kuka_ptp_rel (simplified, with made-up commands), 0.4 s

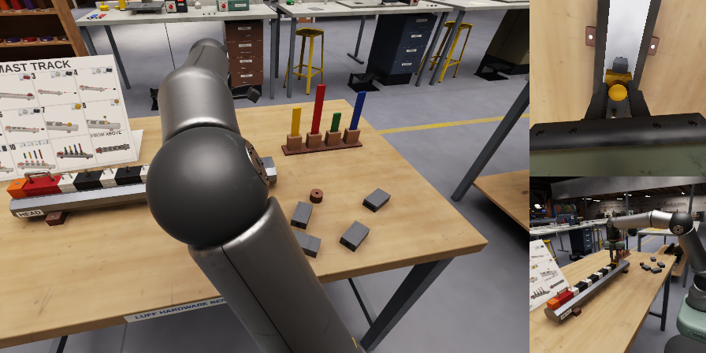R joints -56 30 -60 81 26 84 72, 545 154 950, 0 0 -100, -97 -26 0, 26. Torso joints 310. Base. Head -10 41. Camera 16 136 1330, 74 -13 -66, -17 -99 0

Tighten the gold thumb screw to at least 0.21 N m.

PTP_REL {A1 -4.41, A2 5.28, A3 -10.77, A4 0.03, A5 7.15, A6 3.03, A7 42.79}
GRIP(0.0)
